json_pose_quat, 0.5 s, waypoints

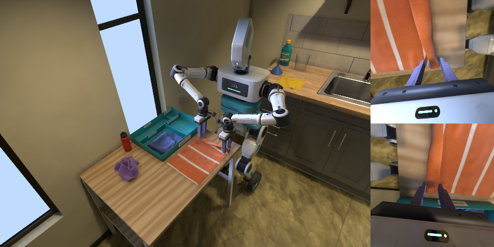R 400 -93 64, 10 0 -99, 99 -1 10, 39. L 394 114 33, 0 0 -100, -100 0 0, 50. Base. Camera 1356 675 1132, -56 -55 -62, -65 75 -7
{"right": {"position": [0.400, -0.093, 0.064], "rotation": [0.036, 0.708, 0.704, 0.037], "gripper": 0.039}, "left": {"position": [0.394, 0.114, 0.033], "rotation": [0.000, 0.709, -0.705, 0.001], "gripper": 0.050}, "base": [0.000, 0.000, 0.000]}

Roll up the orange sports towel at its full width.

{"left": {"position": [0.394, 0.114, 0.032], "gripper": 0.026}}
